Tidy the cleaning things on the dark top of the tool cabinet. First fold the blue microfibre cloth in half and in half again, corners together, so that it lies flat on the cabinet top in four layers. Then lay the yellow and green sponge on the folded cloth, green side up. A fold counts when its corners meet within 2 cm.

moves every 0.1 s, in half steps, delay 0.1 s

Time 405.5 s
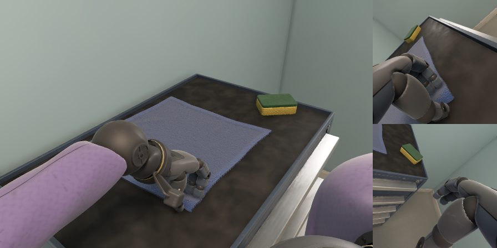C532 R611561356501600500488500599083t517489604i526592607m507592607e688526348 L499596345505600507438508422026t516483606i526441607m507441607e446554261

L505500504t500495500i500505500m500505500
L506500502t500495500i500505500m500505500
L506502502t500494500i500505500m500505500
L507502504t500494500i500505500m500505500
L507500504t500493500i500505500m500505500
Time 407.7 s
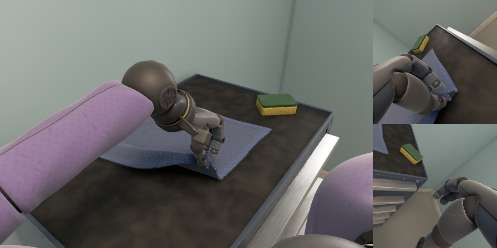C532 R611561357501600500488500599083t517489604i526592607m507592607e688526348 L509580357503600505438506422000t516472606i526456607m507456607e446554283

L559466567e534486608
L562484569499498502500e542486602
L563498570499498502500e545492594
L562512572499500502500
L559522569500500503500
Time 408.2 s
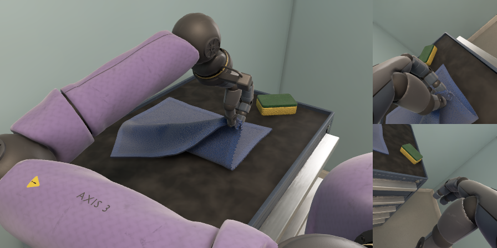C532 R611562356501600500488500599083t517489604i526592607m507592607e688526348 L526573378502600502439503421000t516472606i526456607m507456607e458551315

L556534564497500503500
L553536558
L543534548
L531528535500498503500
L517514517
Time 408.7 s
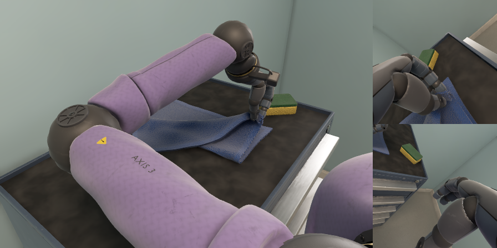C532 R611561357501600500488500599083t517489604i526592607m507592607e688526348 L540582394500600500439500421000t516472606i526456607m507456607e471554330

hold
L500498497501500498500
hold
hold
hold
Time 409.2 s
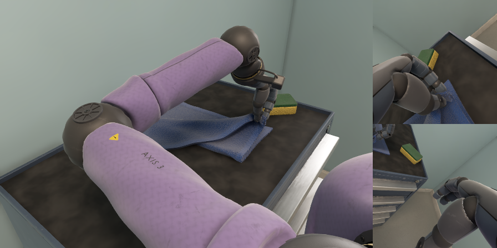C532 R611561356501600500488500599083t517489604i526592607m507592607e688526348 L541584396500600500439500421000t516472606i526457607m507456607e471555330

L508496515500494500500
L515498529500490500500
L513516522500492500500
L506532508e506510505
L503540500
